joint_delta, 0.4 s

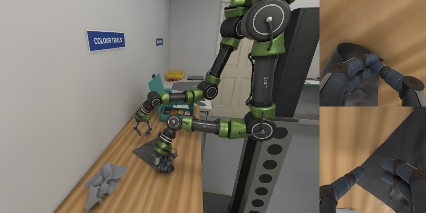R joints -30 16 78 -12 -55 -161, 569 34 948, 0 0 -100, -97 -24 0, 23, tips 0 -21 146, 12 20 147, -12 20 147. L joints -5 -15 105 -35 -68 -118, 405 249 903, 0 0 -100, 65 76 0, 0, tips 0 4 143, 12 0 145, -12 -3 146. Torso joints 799. Base. Camera 290 879 1494, 19 -90 -38, -98 -20 0

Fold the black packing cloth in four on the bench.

R465552398449533589501t500500500i500500500m500500500 Lt500484491i500512493m500514492 B500500500
